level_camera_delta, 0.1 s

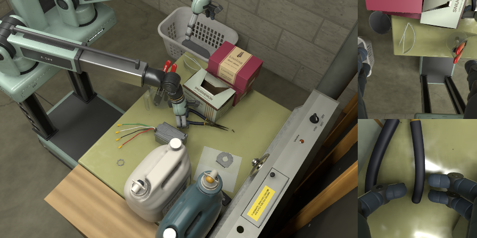R 54 1248 740, 26 96 -11, -14 -7 -99, 25, tips 0 -22 130, 12 20 130, -12 21 131. L 95 933 976, 1 100 0, -60 0 -80, 126, tips 0 75 145, 12 -74 147, -12 -74 147. Camera 1256, 2 86 51, 100 -2 0

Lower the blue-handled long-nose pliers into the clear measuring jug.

R504504498507513514499t500500500i500500500m500500500 L500500500
